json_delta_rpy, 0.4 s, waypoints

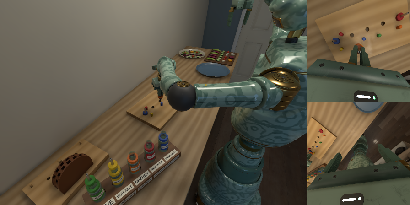R 310 -302 461, 0 0 -100, -56 -83 0, 110. L 533 192 150, 26 -17 -95, -56 -83 0, 9. Base. Camera 131 814 653, 47 -64 -61, -82 -58 -2

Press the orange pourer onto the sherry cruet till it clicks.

{"right": {"position": {"x": -0.7, "y": 0.2, "z": 0.5}, "rotation": {"roll": 0.2, "pitch": 0.4, "yaw": 0.5}}, "left": {"position": {"x": -30.8, "y": 94.3, "z": 20.2}, "rotation": {"roll": 0.0, "pitch": 0.2, "yaw": 0.1}, "grip": 0.00}, "base": {"forward": 0.4, "left": -0.5, "turn_left": 0.0}}
